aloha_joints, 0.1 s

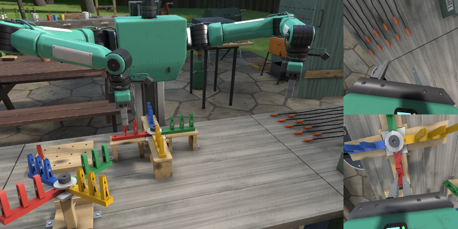R joints 108 42 -108 111 -80 80 -24, 536 -178 148, 0 0 -100, 100 0 0, 11. L joints 116 71 -111 101 -81 92 -99, 544 459 194, 0 0 -100, 78 -63 0, 68. Torso joints 571. Base. Camera 1353 -202 566, -87 21 -44, 24 97 -1
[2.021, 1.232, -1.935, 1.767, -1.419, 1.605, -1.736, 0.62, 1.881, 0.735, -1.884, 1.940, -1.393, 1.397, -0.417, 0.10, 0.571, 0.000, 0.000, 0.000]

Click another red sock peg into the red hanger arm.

[2.021, 1.232, -1.935, 1.767, -1.419, 1.605, -1.736, 0.62, 1.870, 0.735, -1.889, 1.942, -1.407, 1.387, -0.413, 0.00, 0.571, 0.000, 0.000, 0.000]
